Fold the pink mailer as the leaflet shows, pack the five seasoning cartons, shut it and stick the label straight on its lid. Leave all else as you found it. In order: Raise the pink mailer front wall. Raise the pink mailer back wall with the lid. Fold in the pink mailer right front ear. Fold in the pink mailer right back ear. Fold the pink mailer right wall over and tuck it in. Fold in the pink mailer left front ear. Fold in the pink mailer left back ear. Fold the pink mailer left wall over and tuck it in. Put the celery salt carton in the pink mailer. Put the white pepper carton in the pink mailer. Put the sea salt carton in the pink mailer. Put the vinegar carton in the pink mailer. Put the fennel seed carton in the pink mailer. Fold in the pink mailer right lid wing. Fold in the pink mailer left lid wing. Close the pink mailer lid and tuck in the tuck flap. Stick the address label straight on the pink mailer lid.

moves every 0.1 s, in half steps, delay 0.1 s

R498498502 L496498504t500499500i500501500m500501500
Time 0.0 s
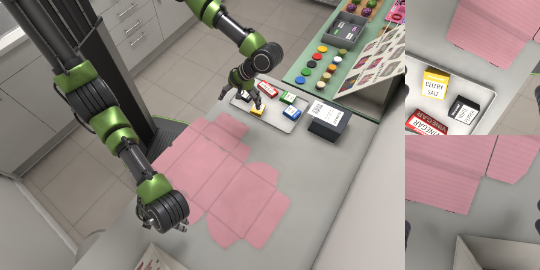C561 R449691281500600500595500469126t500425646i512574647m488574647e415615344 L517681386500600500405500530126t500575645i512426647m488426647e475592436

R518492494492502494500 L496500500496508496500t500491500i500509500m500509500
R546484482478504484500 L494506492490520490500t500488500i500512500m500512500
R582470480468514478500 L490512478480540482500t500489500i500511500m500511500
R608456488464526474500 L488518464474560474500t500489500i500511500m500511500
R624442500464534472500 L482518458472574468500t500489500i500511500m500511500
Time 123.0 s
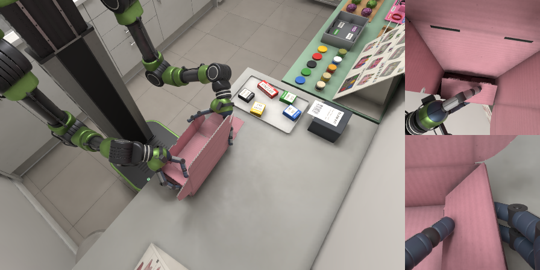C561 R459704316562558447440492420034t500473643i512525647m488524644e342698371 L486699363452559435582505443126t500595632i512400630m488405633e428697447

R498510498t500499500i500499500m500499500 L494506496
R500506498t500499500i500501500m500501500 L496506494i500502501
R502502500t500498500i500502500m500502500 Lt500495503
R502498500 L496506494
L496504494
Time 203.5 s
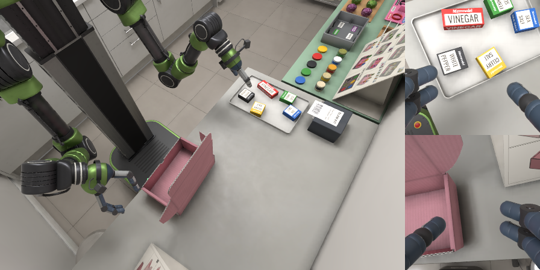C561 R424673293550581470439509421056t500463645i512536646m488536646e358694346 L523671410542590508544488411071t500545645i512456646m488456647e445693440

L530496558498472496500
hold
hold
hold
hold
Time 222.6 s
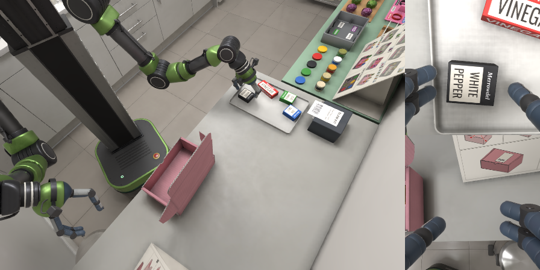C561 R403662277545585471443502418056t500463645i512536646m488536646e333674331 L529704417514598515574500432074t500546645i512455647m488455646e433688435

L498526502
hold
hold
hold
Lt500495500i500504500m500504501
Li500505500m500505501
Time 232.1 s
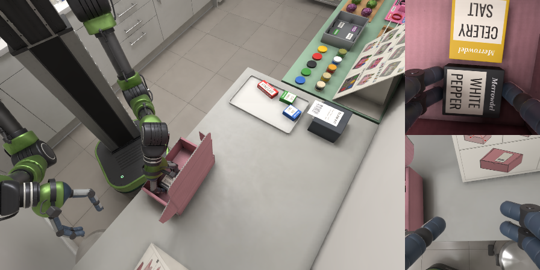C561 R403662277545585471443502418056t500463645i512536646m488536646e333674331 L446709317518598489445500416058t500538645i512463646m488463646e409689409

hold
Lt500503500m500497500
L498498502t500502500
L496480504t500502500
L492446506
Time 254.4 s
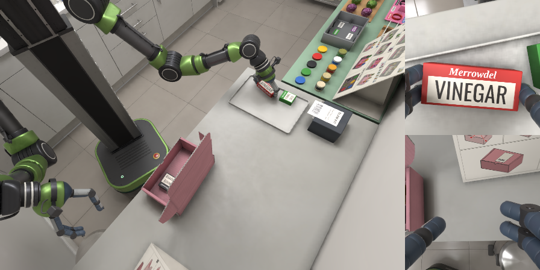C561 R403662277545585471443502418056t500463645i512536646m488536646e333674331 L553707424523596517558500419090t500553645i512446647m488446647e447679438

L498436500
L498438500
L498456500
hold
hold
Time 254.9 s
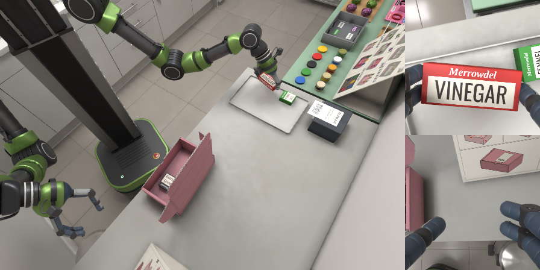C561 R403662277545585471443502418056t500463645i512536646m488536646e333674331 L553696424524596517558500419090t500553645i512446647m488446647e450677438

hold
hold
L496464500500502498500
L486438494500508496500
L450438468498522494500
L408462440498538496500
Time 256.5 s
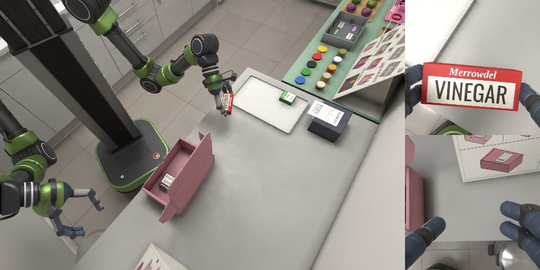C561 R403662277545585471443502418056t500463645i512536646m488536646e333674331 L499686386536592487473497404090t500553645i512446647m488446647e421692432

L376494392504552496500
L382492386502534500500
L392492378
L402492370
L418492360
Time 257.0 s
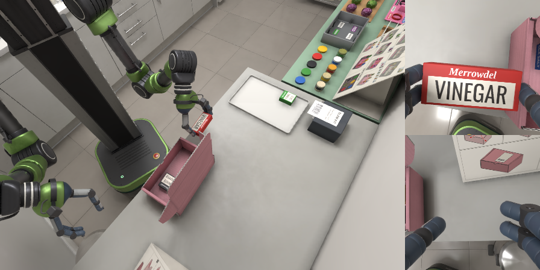C561 R403662277545585471443502418056t500463645i512536646m488536646e333674331 L476685364533592479446501416090t500553645i512446647m488446647e416693426

L434492352
L456490346
L474490346
L486490366
L492494396
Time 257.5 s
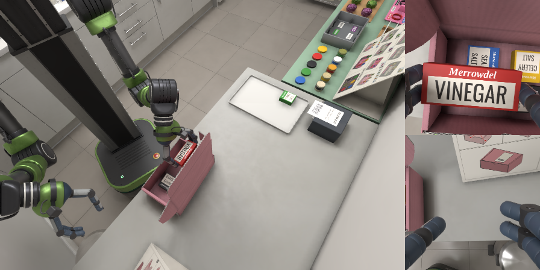C561 R403662277545585471443502418056t500463645i512536646m488536646e333674331 L464684332532592480446500416090t500553645i512446647m488446647e416688411

L496518438
L500542472500500502500
L502562494502500506500
L502566500504500508500
L502560502506500510500
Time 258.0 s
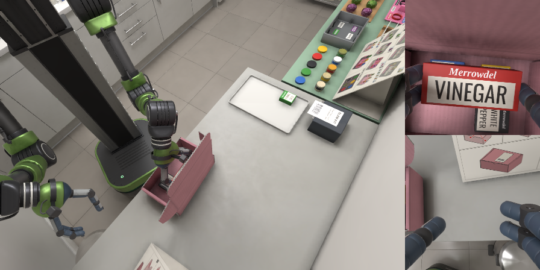C561 R403662277545585471443502418056t500463645i512536646m488536646e333674331 L463689318531593480446500416090t500553645i512446647m488446647e416686405

L500548500506500508500
L500536500504500508500
L498530502
L498526502
L498524502
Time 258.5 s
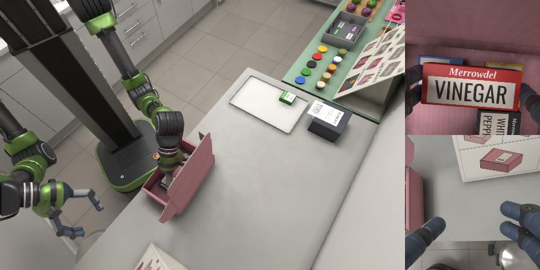C561 R403662277545585471443502418056t500463645i512536646m488536646e333674331 L463700318525595483446500416090t500553645i512446647m488446647e416686406

L500516502
hold
hold
L498500502502500500500
hold
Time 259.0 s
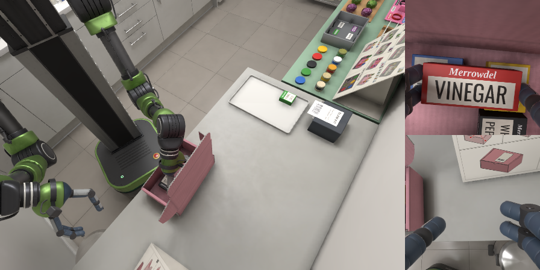C561 R403662277545585471443502418056t500463645i512536646m488536646e333674331 L463704318525595483446500416090t500553645i512446647m488446647e415687407

hold
Lt500493500i500507500m500506500
Lt500499500i500500501m500500501
Lt500501500i500498500m500498500
Lt500502500i500497500m500497500
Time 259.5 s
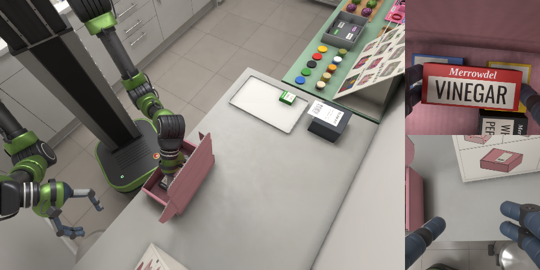C561 R403662277545585471443502418056t500463645i512536646m488536646e333674331 L463704318525596484446500416092t500554645i512444647m488444647e415687407

Lt500504500i500497500m500497500
Lt500510500i500493500m500493500
Li500495500m500494500
Lt500506500m500497500
Li500499500
hold
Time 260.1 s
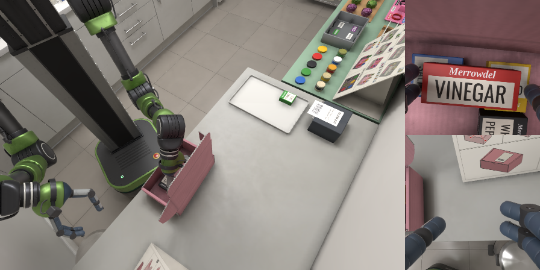C561 R403662277545585471443502418056t500463645i512536646m488536646e333674331 L463704318525596484446500416109t500564645i512438647m488437647e415687407

L496480504498500498500
L492450508496500496500
L488416522494500492500
L490390546490500486500
L504400582490500486500
L524436618
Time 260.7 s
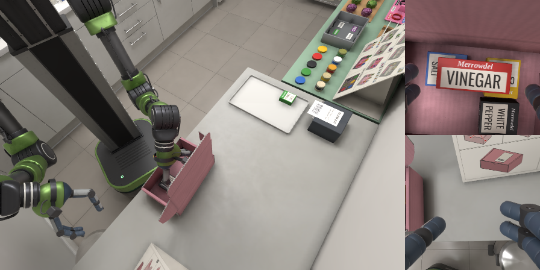C561 R403662277545585471443502418056t500463645i512536646m488536646e333674331 L462692321529594481446500416110t500564645i512437647m488437647e415687407

L540474644
L549496658
L555504660
L564506656
L578508646
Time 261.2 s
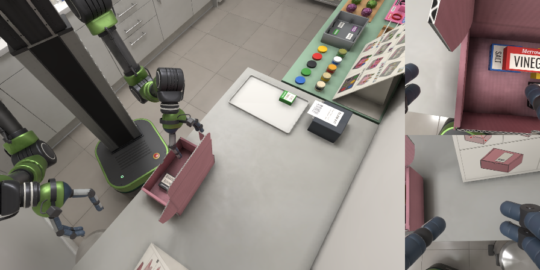C561 R403662277545585471443502418056t500463645i512536646m488536646e333674331 L470684350533592478445499416110t500564645i512437647m488437647e415692421

L594508636502496500500
L606508624500482502500
L612506612498458506500
L614504600498438510500
L618502592498424512500
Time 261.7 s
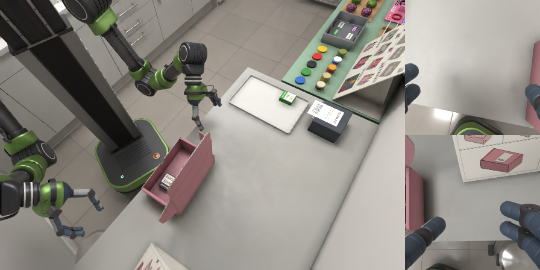C561 R403662277545585471443502418056t500463645i512536646m488536646e333674331 L489686378533592480453498412110t500564645i512437647m488437647e420692431

L622500590498418512500
L626500590496416512500
L630500594496416510500
L632500596496416508500
L634498596496418504500
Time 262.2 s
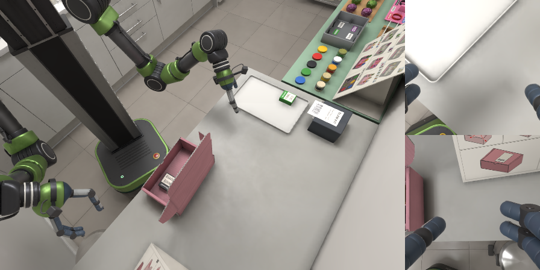C561 R403662277545585471443502418056t500463645i512536646m488536646e333674331 L516687398530595497510493401110t500564645i512437647m488437647e431688434

L634498596496420500500
L638500584496426500500
L642502560496434500500
L644504526498444504500
L644506486502454508500
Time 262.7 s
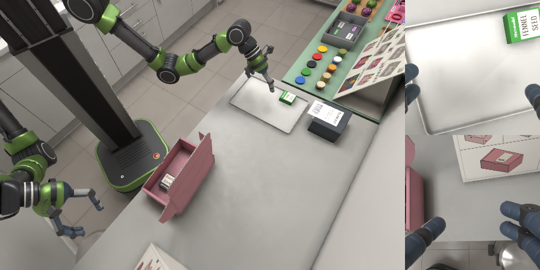C561 R403662277545585471443502418056t500463645i512536646m488536646e333674331 L545688417524597509561492421110t500564645i512437647m488437647e447679436

L634506460504464512500
L612504452506476510500
L580502460504486508500
L544498476
hold
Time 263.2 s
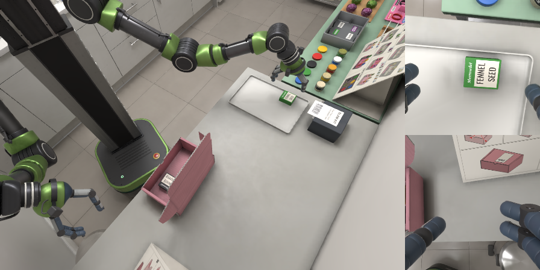C561 R404662277545585471443502418056t500463645i512536646m488536646e333674331 L572690412512598516579500439110t500564645i512437647m488437647e468656429

L502496496
hold
hold
hold
hold
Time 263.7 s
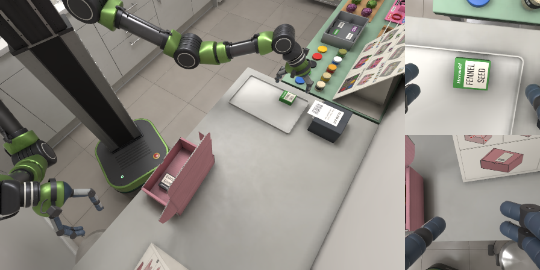C561 R403662277545585471443502418056t500463645i512536646m488536646e333674331 L574690410512598516580500440110t500564645i512437647m488437647e470653428

L496512500t500493500i500506499m500505499
L496528502t500487500i500511499m500510499
L496548502t500488500i500512500m500511500
L496560502t500488500i500512500m500512500
L498566500t500497500i500503500m500503500
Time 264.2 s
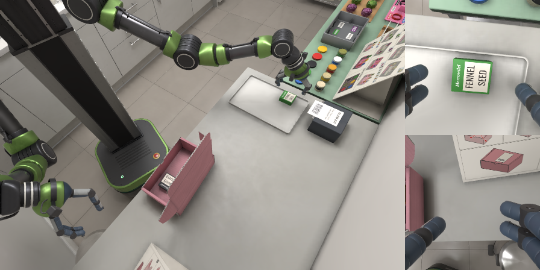C561 R403662277545585471443502418056t500463645i512536646m488536646e333674331 L574695410512598516580500440087t500552645i512448646m488448647e469654428

L498566500t500493500i500506500m500506500
L496556500t500499500i500501500m500501500
L496544500t500494500i500505500m500505500
L496526500t500499500i500502500m500503500
Lt500495500i500504500m500504500
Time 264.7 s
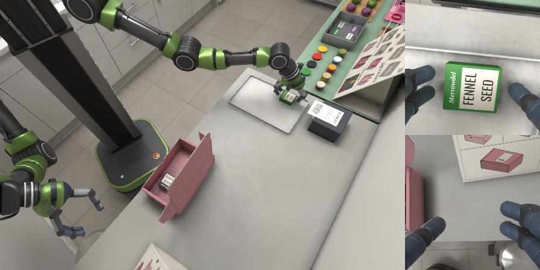C561 R403662277545585471443502418056t500463645i512536646m488536646e333674331 L574708410512598517580500440073t500545645i512455646m488454647e468656429

Lt500501500i500500501m500501500
Lt500501500
Li500499500
hold
Lt500495500i500504500m500505500
L496498502i500505500
L496500502t500495500i500505500m500505500
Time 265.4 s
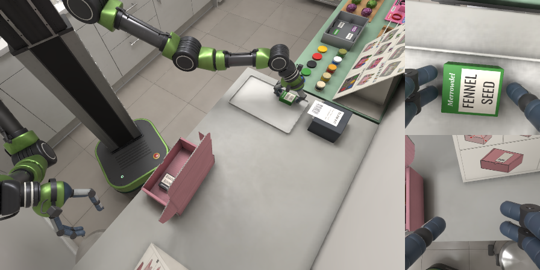C561 R403662277545585471443502418056t500463645i512536646m488536646e333674331 L574709410512598516580500440068t500543645i512457647m488458647e468656429

Lt500495500i500505500m500505500
L498500500t500495500i500505500m500505500
Lt500495500i500505500m500505500
Lt500495500i500505500m500505500
Lt500499500i500501500m500501500
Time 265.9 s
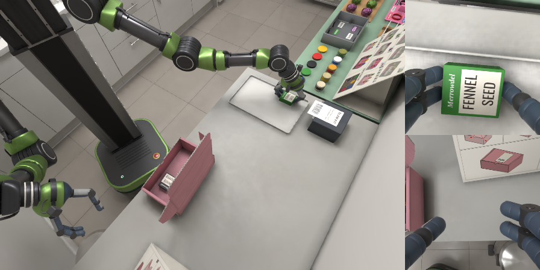C561 R403662277545585471443502418056t500463645i512536646m488536646e333674331 L574710410512598516580500440055t500536646i512464647m488464647e468656429

Lt500495499i500504499m500504499
Lt500490498i500508499m500508499
Lt500486497i500510498m500511498
L496494502i500510498
L496488502t500486497i500511498m500511498
L496480502
L496466500
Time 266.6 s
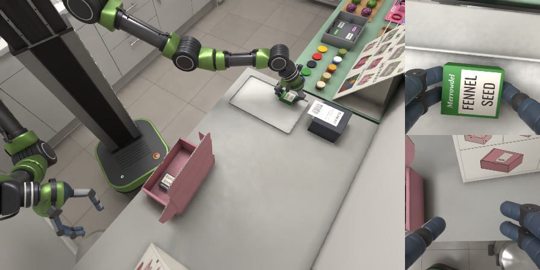C561 R403662277545585471443502418056t500463645i512536646m488536646e333674331 L574709410512598516580500440052t500535645i512465647m488465646e468656429

L498450500
L498438500
L498434500
L496446502
hold
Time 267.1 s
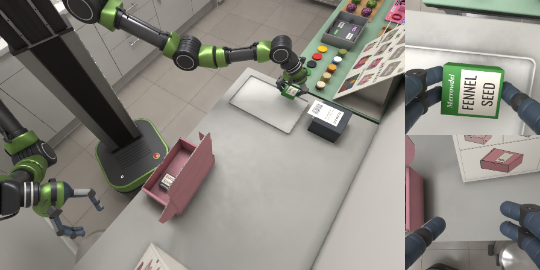C561 R403662277545585471443502418056t500463645i512536646m488536646e333674331 L574697410513598516580500440052t500535645i512465647m488465646e469655428

L496484502
hold
hold
hold
L492464502500506498500
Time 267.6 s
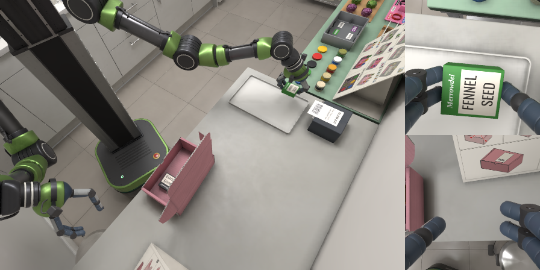C561 R403662277545585471443502418056t500463645i512536646m488536646e333674331 L574696410512598516580500440052t500535645i512465647m488465646e469655428

L482436508498512496500
L446438524496520492500
L406464542496528490500
L370488548496538490500
L350496542498548494500
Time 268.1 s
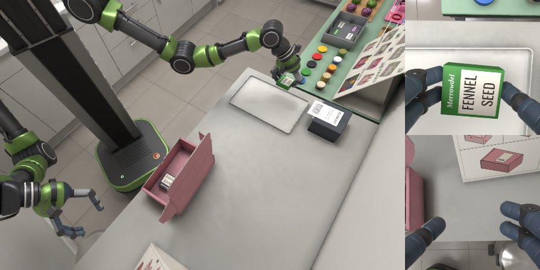C561 R403662277545585471443502418056t500463645i512536646m488536646e333674331 L562687416521597512569494428052t500534645i512465647m488465646e459668434

L342498509502560500500
L346498462504572504500
L354498426506582504500
L362500408506588502500
L366500406504590496500
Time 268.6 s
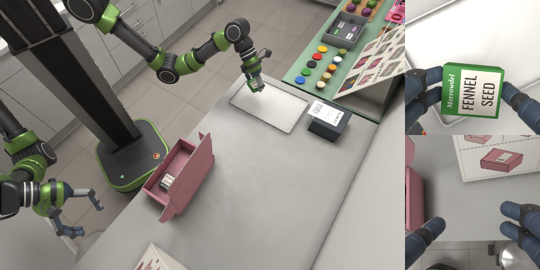C561 R403662277545585471443502418056t500463645i512536646m488536646e333674331 L533687410525597503530495405052t500534645i512465647m488465646e444681436

L370498408500590490500
L374498412498590482500
L378498416496590478500
L376498412496580476500
L370498404494560474500
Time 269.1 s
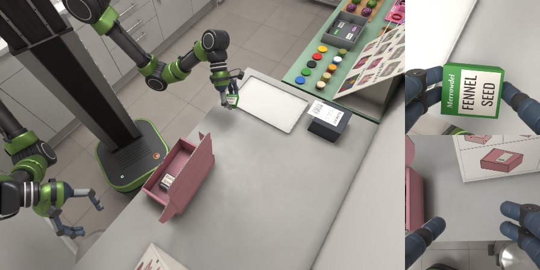C561 R403662277545585471443502418056t500463645i512536646m488536646e333674331 L507686391533593485466498406052t500534645i512465647m488465646e431688433

L364496392494538478500
L364494384494520486500
L370492374
L382492366
L392492360
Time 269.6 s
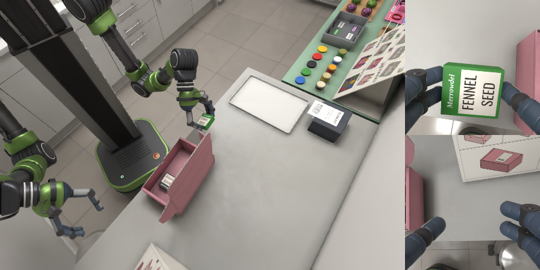C561 R403662277545585471443502418056t500463645i512536646m488536646e333674331 L480685366540588475446501416052t500534645i512465647m488465646e414694430

L400492356
L406490370
L414488398
L434500436500500504500
L462528468502500506500
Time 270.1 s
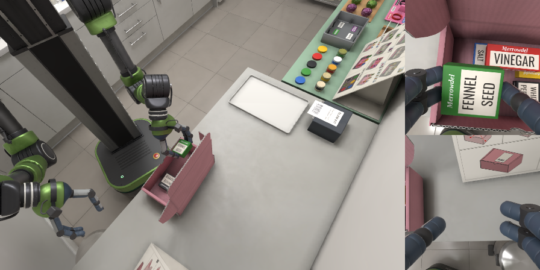C561 R403662277545585471443502418056t500463645i512536646m488536646e333674331 L460684339540588475446501416052t500534645i512465647m488465646e410693419

L486552490508500514500
L498566498512500522500
L502568500516500528500
L502568500520500532500
L502562500518500526500
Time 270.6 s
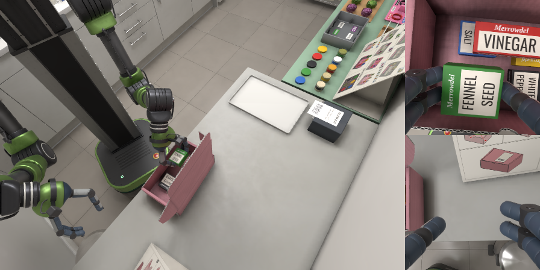C561 R403662277545585471443502418056t500463645i512536646m488536646e333674331 L457696336527595482446500416052t500534645i512465647m488465646e409693418

L502550500512500518500
L500540502
L500532502
L498530502
L498528502
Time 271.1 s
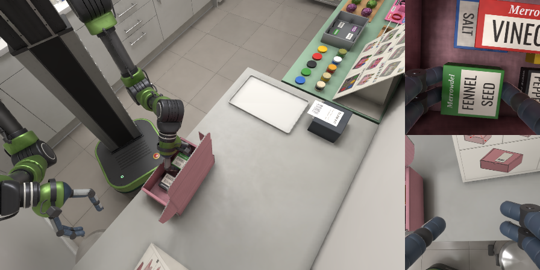C561 R403662277545585471443502418056t500463645i512536646m488536646e333674331 L457706336517598489446500416052t500534645i512465647m488465646e411692417

L498522502
hold
hold
hold
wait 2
L500500500
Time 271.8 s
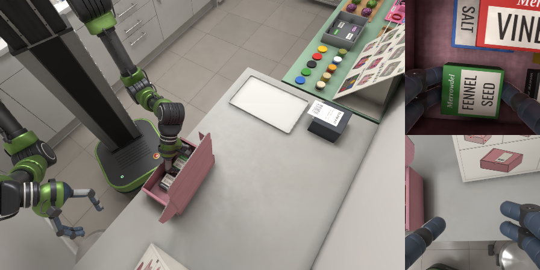C561 R403662277545585471443502418056t500463645i512536646m488536646e333674331 L457710336517598489446500416052t500534645i512465647m488465646e410693419

hold
L500500502
hold
L500498502
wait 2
Rt500497500i500503500m500503500 Lt500494499i500506499m500506499
Lt500501500i500501500m500501500
Ri500502500 Lt500501500i500498500m500498500
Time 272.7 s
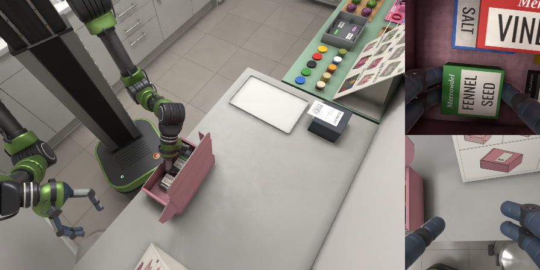C561 R403662277545585471443502418058t500462645i512538646m488537646e333674331 L458710336517598489446500416053t500535645i512465647m488465646e410693419

Lt500502500i500497500m500497500
Lt500503500i500496500m500496500
Lt500506500i500495500m500495500
hold
Li500498500m500498500
hold
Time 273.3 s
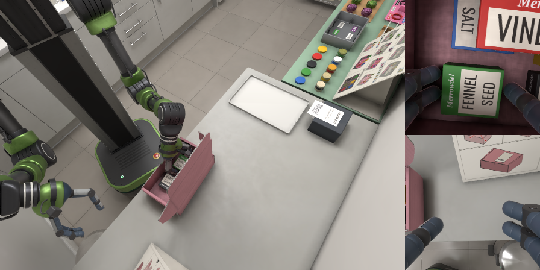C561 R403662277545585471443502418061t500461645i512539646m488538646e333674331 L458710336517598489446500416066t500542645i512459647m488459646e410693419

hold
L498488502
L498470502t500500501
L498444502
L498422502
L500408502
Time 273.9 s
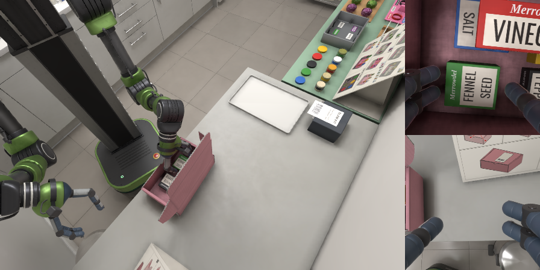C561 R403662277545585471443502418061t500461645i512539646m488538646e333674331 L458704336518598489446500416067t500543646i512459647m488459646e411692418

L500402502
L500410502
L498424500
R500502494500496496500 L496442498494504498500
R502512478502490488500 L490452494482508496500
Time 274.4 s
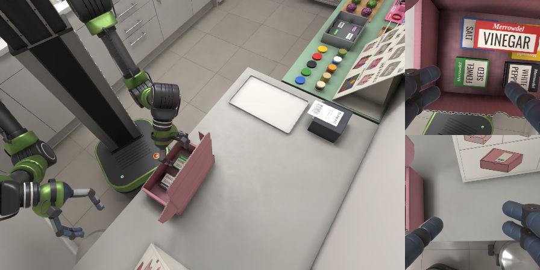C561 R403662277545585471443502418061t500461645i512539646m488538646e333674331 L458686336518598488446500416067t500543646i512459647m488459646e417688410

R500528452506484476500 L484448490464514494500
R494544424510478464500 L474432488448520492500
R488550412512478458500 L468424488442520490500
R484542418510484458500 L468428494448518490500
R484528442506492468500 L476446498462512492500
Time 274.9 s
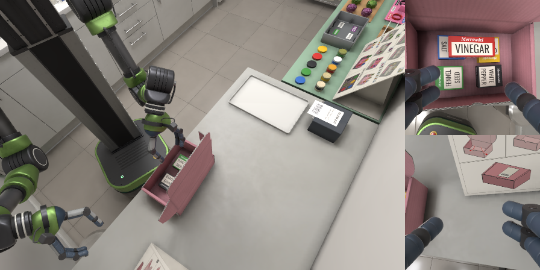C561 R403670265565575483457518412061t500461645i512539646m488539646e327673327 L453673333520589458436479426067t500543646i512459647m488459646e416689414

R490512468 L486468502
R496504488500500492500 L494486502
hold
hold
R498498502
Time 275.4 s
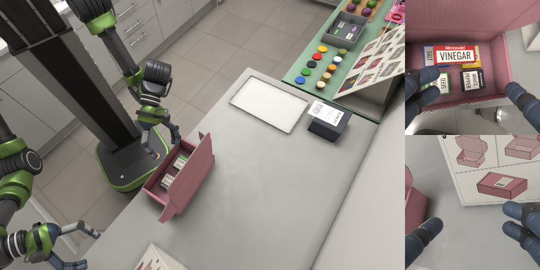C561 R402672259573567486461524411061t500461645i512539646m488539646e323673324 L451667332520582446432472432067t500543646i512459647m488459646e414691417

L498498502498500500500
hold
R500498504
R502498506
hold
hold
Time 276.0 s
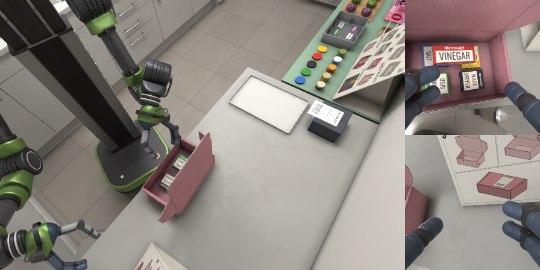C561 R402672259573567486461524411061t500461645i512539646m488539646e323673324 L451667332520582446432472432067t500543646i512459647m488459646e414691417

hold
hold
R498488502e502488498 L500490502e502488498
R498472502e502472498 L500474502e502472498
R498452502e502454496 L500454502e504456496
R498438502e502444494 L498438502e506446492
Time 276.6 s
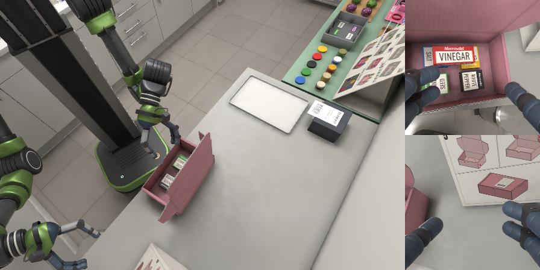C561 R402670259573567486461524411061t500461645i512539646m488539646e323669324 L451664332520582446432472432067t500543646i512459647m488459646e414688417

R498436504e502442494 L498436502e508442492
R500440502e502442496 L498440502e506444494
R500446502e502444498 L498446502e502446498
R500454502e500446500 L500452502e498448502
R498466502e500456502 L500466502e496458506
